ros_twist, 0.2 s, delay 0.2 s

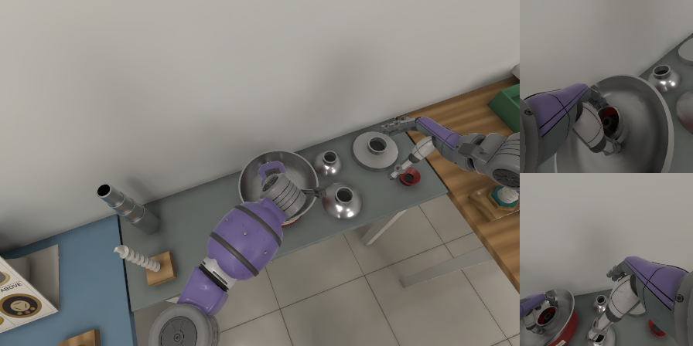R 670 -149 268, 14 63 -76, 98 -22 0, 96, tips 15 -12 123, 21 106 124, 4 106 125, -13 107 122. L 703 92 101, 0 0 -100, -100 -7 0, 68, tips 15 -6 124, 24 -89 125, 6 -89 125, -10 -42 56. Base. Camera 377 139 825, 47 -1 -88, -16 -98 -8

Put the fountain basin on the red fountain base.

right_twist: {linear: {x: 0.000, y: 0.000, z: 0.000}, angular: {x: 0.00, y: 0.00, z: 0.00}}
right_gripper: {position: 0.096}
right_thumb: {thumb_x: 0.000, thumb_y: 0.000, thumb_z: 0.000}
right_index: {index_x: 0.000, index_y: 0.000, index_z: 0.000}
right_middle: {middle_x: 0.000, middle_y: 0.000, middle_z: 0.000}
right_ring: {ring_x: 0.000, ring_y: 0.000, ring_z: 0.000}
left_twist: {linear: {x: 0.001, y: 0.000, z: -0.002}, angular: {x: 0.00, y: 0.00, z: 0.00}}
left_gripper: {position: 0.053}
left_thumb: {thumb_x: -0.008, thumb_y: 0.138, thumb_z: 0.031}
left_index: {index_x: 0.005, index_y: -0.070, index_z: 0.006}
left_middle: {middle_x: 0.001, middle_y: -0.075, middle_z: 0.016}
left_ring: {ring_x: 0.000, ring_y: 0.000, ring_z: 0.000}
cmd_vel: {linear: {x: 0.000, y: 0.000}, angular: {z: 0.00}}
